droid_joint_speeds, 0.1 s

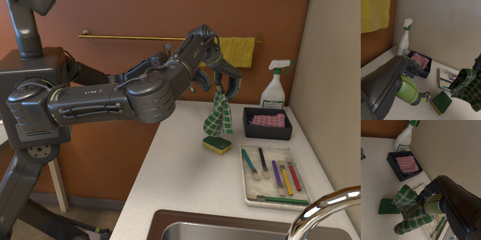R joints 102 35 -83 84 72 -79 47, 603 -154 1140, -1 0 -100, 100 6 -1, 0, tips 16 47 122, 17 59 126, 4 52 125, -12 49 121, -27 51 109. L joints 50 28 -35 101 49 -56 69, 598 41 1098, 16 -82 -55, -99 -13 -10, 52, tips 15 -14 124, 21 -80 125, 4 -81 125, -12 -81 122, -27 -82 109. Torso joints 442. Base. Camera 205 -915 1483, 27 85 -46, 95 -30 0

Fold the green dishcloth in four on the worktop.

[0.00, 0.00, 0.00, 0.00, 0.00, 0.00, 0.00, 1.00, 0.000, 0.000, 0.000, 0.000, 0.000, 0.000, 0.000, 0.000, 0.000, 0.000, 0.000, 0.000, 0.000, 0.000, 0.000, -0.38, 0.02, 0.08, -0.01, 0.37, 0.37, -0.07, 0.46, 0.000, 0.000, 0.000, 0.000, 0.000, 0.000, 0.000, 0.000, 0.000, 0.000, 0.000, 0.000, 0.000, 0.000, 0.000, 0.002, 0.000, 0.000, 0.00]
